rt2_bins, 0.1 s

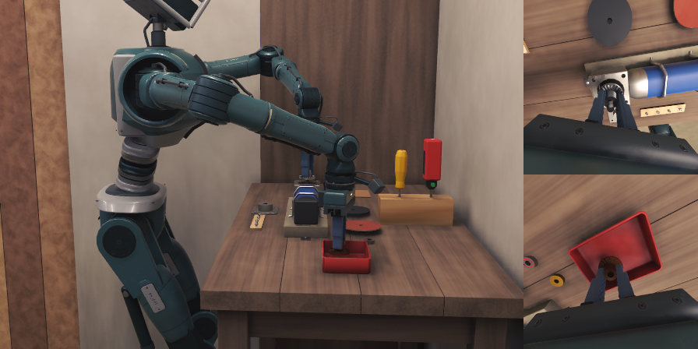R 461 -401 46, 0 1 -100, -34 -94 -1, 20. L 435 60 118, 0 0 -100, -47 -88 0, 20. Base. Camera 261 -1748 448, 2 98 -18, 100 -2 0

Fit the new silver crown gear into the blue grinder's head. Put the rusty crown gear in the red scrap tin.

0 128 128 125 128 128 128 255 128 128 122 128 128 128 255 128 128 128
